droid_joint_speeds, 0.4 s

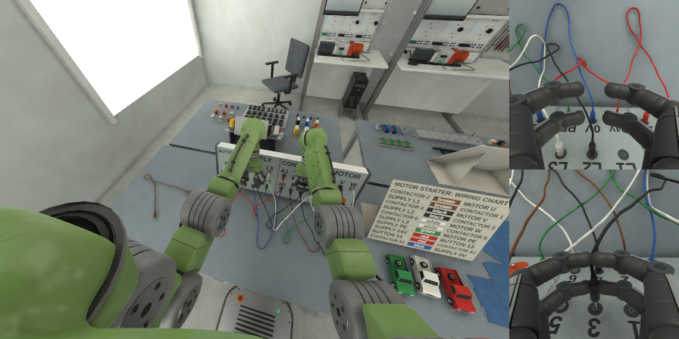R joints -14 27 47 26 119 145 46, 577 -91 1016, -18 -10 -98, 0 100 -10, 0, tips 19 -9 129, 18 5 129, -18 11 130, -18 -12 131. L joints -6 3 87 12 64 -151 -21, 511 144 1060, -21 0 -98, 0 100 0, 20, tips 18 18 130, 18 -18 130, -18 -18 130, -18 18 131. Torso joints 824. Base. Head 14 50. Camera 109 20 1666, 62 16 -77, 25 -97 0

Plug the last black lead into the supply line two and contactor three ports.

[0.01, 0.12, -0.23, 0.07, 0.12, -0.16, 0.13, 1.00, 0.000, 0.000, 0.000, 0.000, 0.000, 0.000, 0.000, 0.000, 0.000, 0.000, 0.000, 0.000, 0.00, 0.00, 0.00, 0.00, 0.00, 0.00, 0.00, 0.85, 0.000, 0.000, 0.000, 0.000, 0.000, 0.000, 0.000, 0.000, 0.000, 0.000, 0.000, 0.000, 0.000, 0.000, 0.000, 0.000, 0.00, 0.00]
